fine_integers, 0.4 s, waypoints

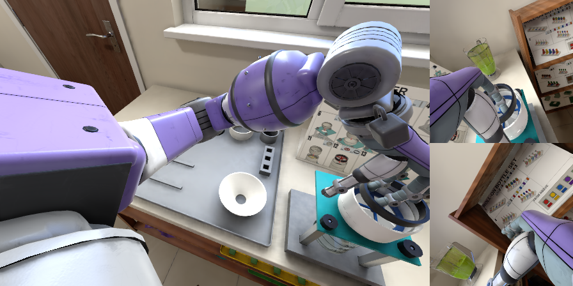R 264 -315 94, 98 21 0, 21 -98 0, 96, tips 15 -12 123, 21 106 124, 4 106 125, -13 107 122. L 430 -13 236, -11 -16 -98, -66 75 -4, 91, tips 16 26 117, 21 -50 122, 3 -110 123, -13 -56 122. Base. Head 50 46. Camera 149 61 497, 45 53 -72, 76 -65 0
26390,-31479,9380,-21126,-2230,-21087,9600,1495,-1208,12305,2111,10571,12422,396,10637,12530,-1254,10674,12161,42970,-1277,23581,10361,-27896,1610,9138,1598,2626,11703,2086,-4992,12216,253,-11032,12347,-1276,-5603,12225,0,0,0,8688,8089

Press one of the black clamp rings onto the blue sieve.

26379,-31471,9388,-21123,-2229,-21092,9600,1492,-1200,12307,2112,10562,12425,393,10631,12533,-1256,10665,12164,42813,-1145,22419,10356,-27841,1551,9238,1582,2693,11729,2043,-4546,12016,550,-11644,12237,-1277,-5597,12226,-1,2,1,8685,8089
